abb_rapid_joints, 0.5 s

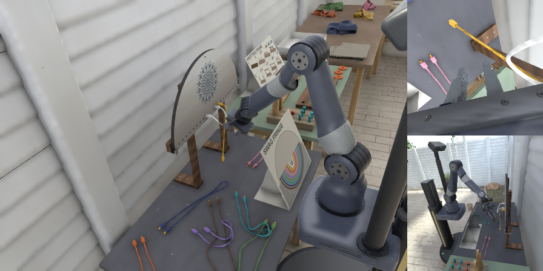R joints 15 32 101 -40 17 -60, 544 -176 234, 47 -33 -82, 85 -8 52, 27. Torso joints 511. Base. Camera 28 868 1040, 45 -69 -57, -87 -48 -10
MoveAbsJ [15.4,32.1,101.3,-40.3,16.9,-59.6], vmax, fine, tool0;
g_MoveTo 26.8;
Set_torso [510.8];
Set_base [0.0,0.0,0.0];

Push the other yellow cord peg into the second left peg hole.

MoveAbsJ [11.9,39.9,103.5,-89.5,17.9,-27.3], vmax, fine, tool0;
